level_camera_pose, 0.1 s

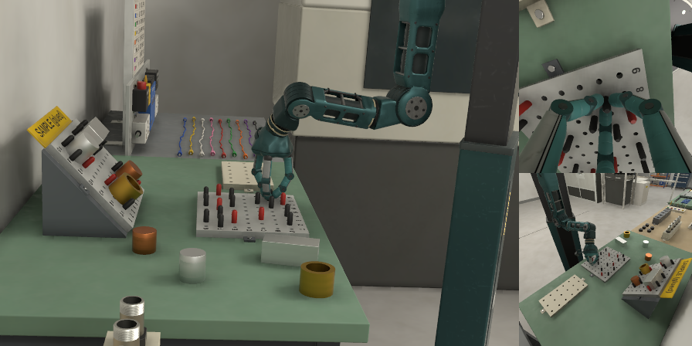R 51 463 1670, -1 100 0, 72 0 -69, 9, tips 0 -12 153, 12 7 152, -11 7 152. Base. Camera 499, 1 24 97, 100 -6 0
R513616667499600500572500431009t500500500i500500500m500500500 B500500500

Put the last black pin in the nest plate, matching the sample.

R513614667499600500572500431012t500499499i501501499m499501499
